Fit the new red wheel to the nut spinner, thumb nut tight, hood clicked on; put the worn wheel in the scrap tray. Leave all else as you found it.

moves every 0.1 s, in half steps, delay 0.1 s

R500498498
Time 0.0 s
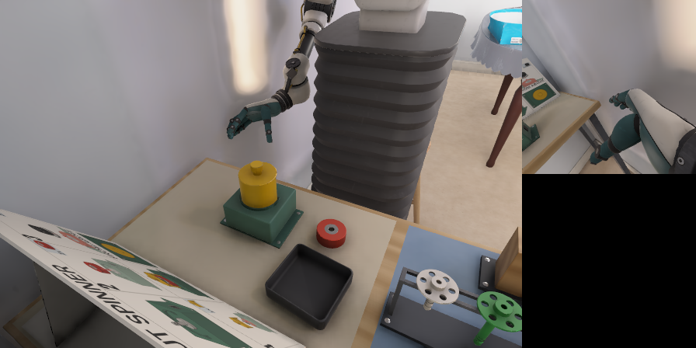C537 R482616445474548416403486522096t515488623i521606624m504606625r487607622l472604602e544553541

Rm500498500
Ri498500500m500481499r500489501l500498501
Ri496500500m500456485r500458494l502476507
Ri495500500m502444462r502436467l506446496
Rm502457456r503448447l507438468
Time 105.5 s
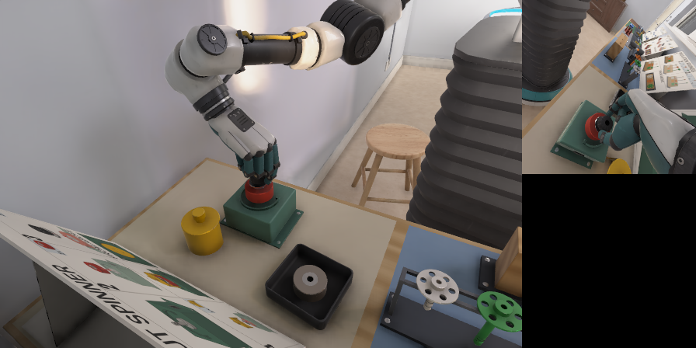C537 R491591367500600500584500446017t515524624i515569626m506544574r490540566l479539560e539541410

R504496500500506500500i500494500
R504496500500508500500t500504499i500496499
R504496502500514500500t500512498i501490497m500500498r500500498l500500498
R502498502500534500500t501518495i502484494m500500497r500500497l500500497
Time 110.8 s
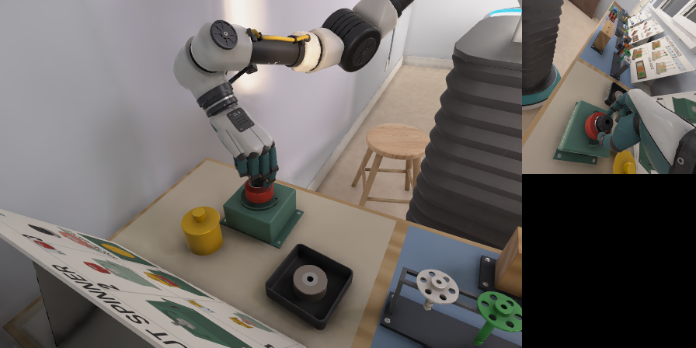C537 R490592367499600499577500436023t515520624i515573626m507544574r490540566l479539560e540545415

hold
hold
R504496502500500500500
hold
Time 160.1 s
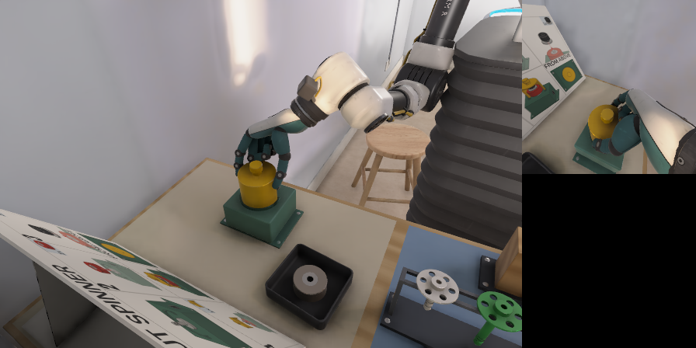C537 R491592367475588458411497546044t520508624i514589625m506545563r489543556l478542551e585577422

R502500508
R504500504
R504502502500500500500
hold
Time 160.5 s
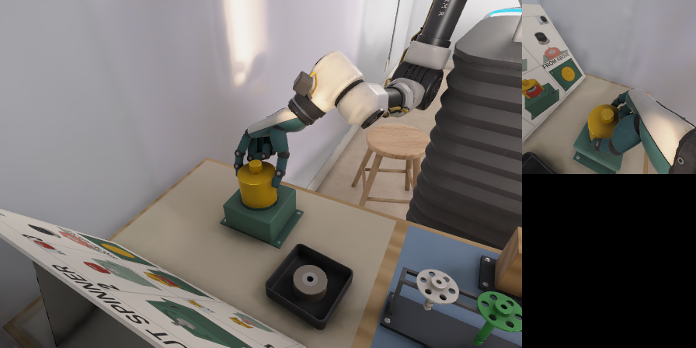C537 R491592368477586455411500546044t521508624i514589625m506545563r489543556l478542551e584578426

hold
hold
R502500498500496500500
R502498498500494500500
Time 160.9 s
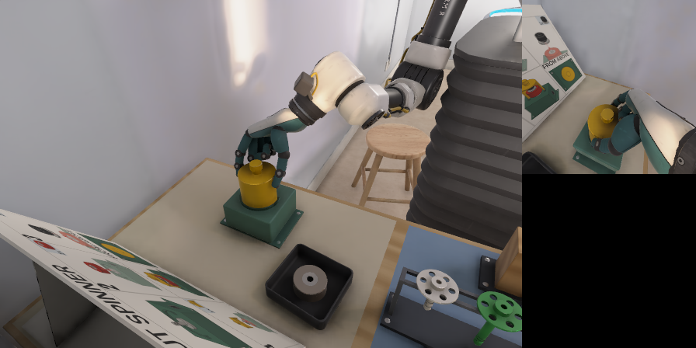C537 R491593368477586455411500546044t522507624i515589625m506545563r489543556l478542551e584578426

hold
R502498500500498498500
hold
Rt499531495
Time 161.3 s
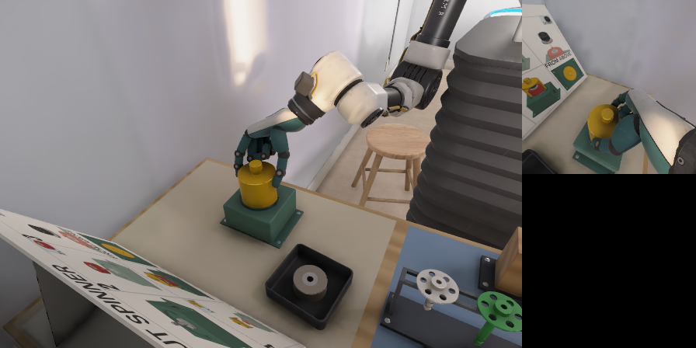C537 R491593368478587455410500544044t522507624i514589625m506545563r489543556l478542551e583578427

hold
R502502498
R502510498
R502516500
R504522500
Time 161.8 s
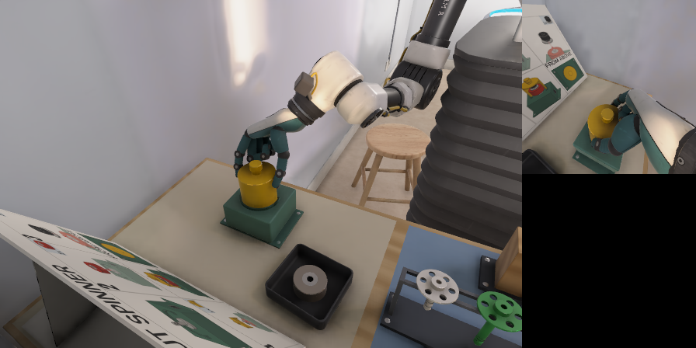C537 R491593368478586455410499544044t522507624i515588625m506545563r489543556l478542551e583578427

R502528500500500498500
R502534498
R502536498t495531495
hold
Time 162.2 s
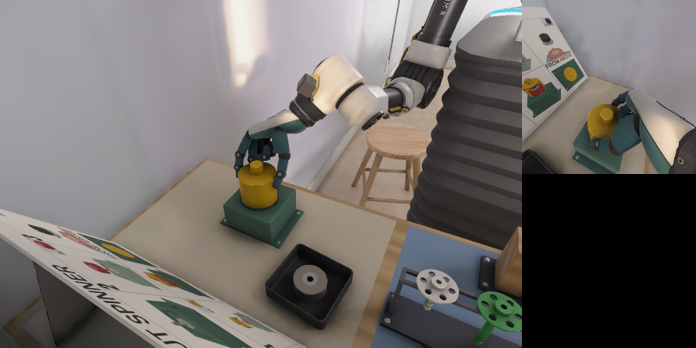C537 R491593368476585454410498543044t523507624i515588625m506544563r489543556l478542551e584578428

hold
R502524498
R502514498
R502504498
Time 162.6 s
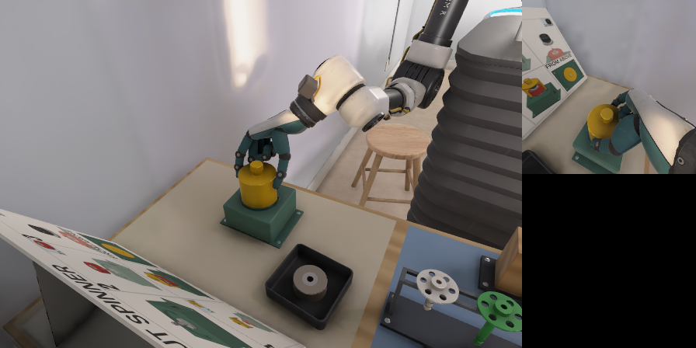C537 R491593368476586455410498544044t522507624i515588625m506545563r489543556l478542551e584578428

R502496498
R502492498
R502490500
R502490500
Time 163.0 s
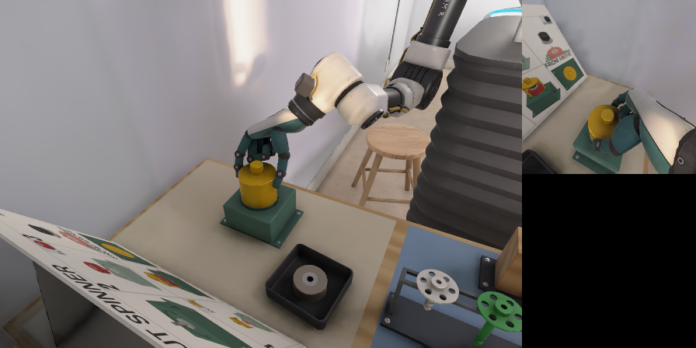C537 R491593368477586455410499544044t520507624i514588625m506545563r489543556l478542551e584578427

hold
Rt499532495
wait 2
R504496500500500500500
hold
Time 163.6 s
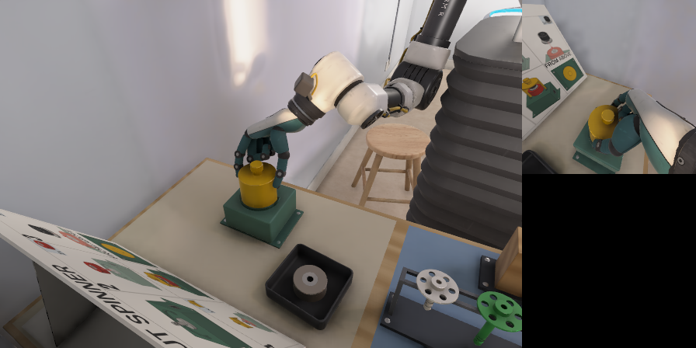C537 R491593368477587455410499544045t519507624i514588625m506545563r489543556l478542551e584578427

hold
hold
R502496500500500500500t501532495
hold
hold
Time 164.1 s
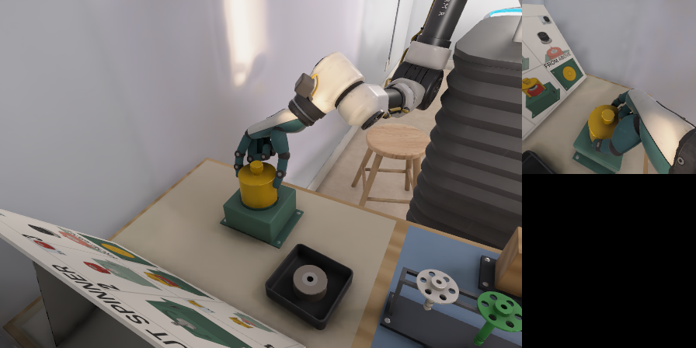C537 R491593368477587456411499545044t519507624i514588625m506545563r489543556l478542551e584578426

hold
Rt501523498i502478499
Rt500507500i500494500
Rt500499500i500501500
Rt500497500i500504500
Rt500494500i500505500m500500501
Rt498487499i501512499m500499505r500499502l500499501
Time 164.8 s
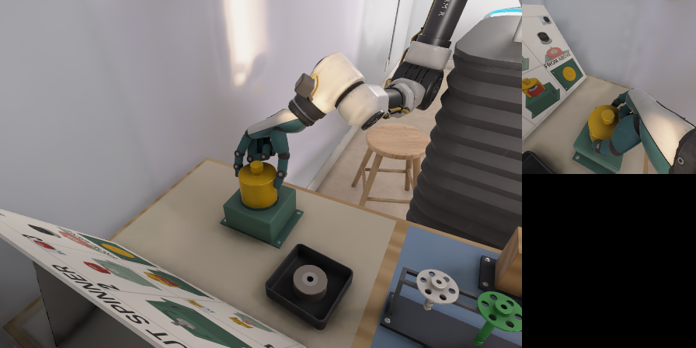C537 R491593368477587456411499545048t519504624i514590625m506545563r489543556l478542551e584578426

Rt497490500i501507500m500500506r500498506l500498503
Rt497495500i501503500m500500506r500499504l501498505
Rt498501500m500500506r500498507l502497505
Rm500499505l501499505
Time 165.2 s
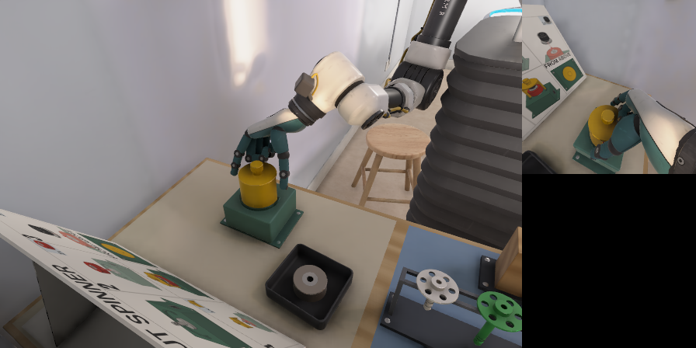C537 R491593368477587456411499545064t516493624i515600625m506544569r490541560l478540553e584578426

R504492500t499501500r500499505l501499504
R504472500498498498500
R504448504m500500501
R504422514
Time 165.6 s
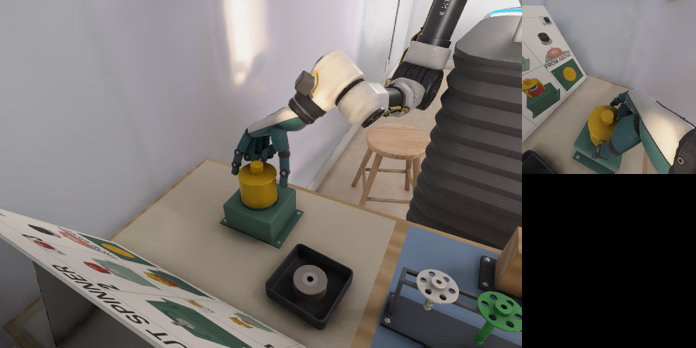C537 R491591368478586455410500544061t515495624i515598625m506543574r490540566l479539559e583578426

R508410528
R514416550
R519432568
R519452568
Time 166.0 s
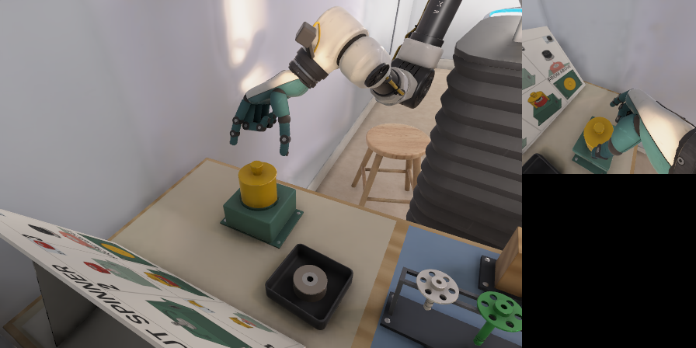C537 R492575373478586454410500544061t515495624i515598625m506543574r490540566l479539559e578576429

R514468552
R510484526
hold
hold
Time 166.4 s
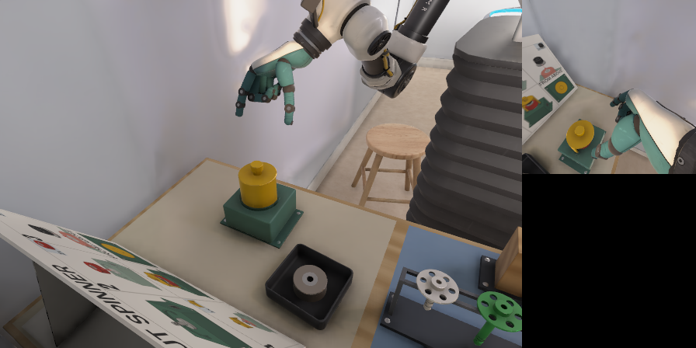C537 R495568384478586455410500544061t515495624i515598625m506543574r490540566l479539559e573575441

hold
hold
hold
hold
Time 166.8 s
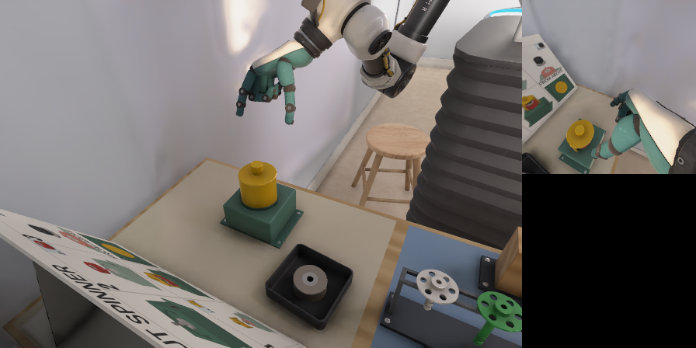C537 R495568384478586455410500544061t515495624i515598625m506543574r490540566l479539559e573575441

hold
hold
hold
hold
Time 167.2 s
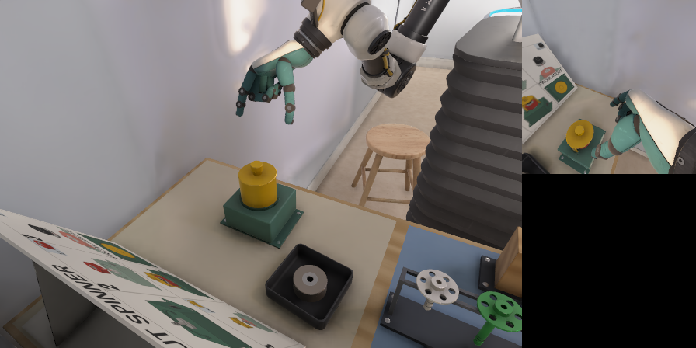C537 R495568384478586455410500544061t515495624i515598625m506543574r490540566l479539559e573575441

hold
hold
hold
hold
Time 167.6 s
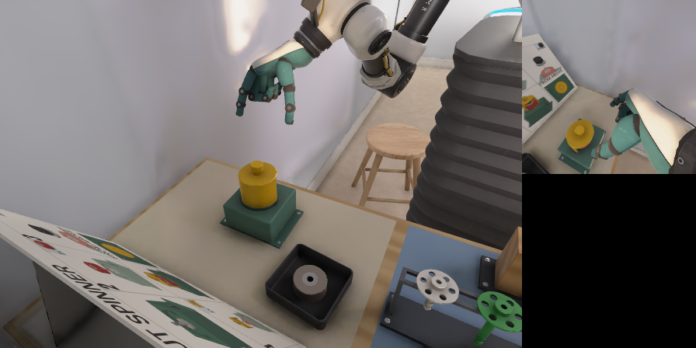C537 R495568384478586455410500544061t515495624i515598625m506543574r490540566l479539559e573575441

done
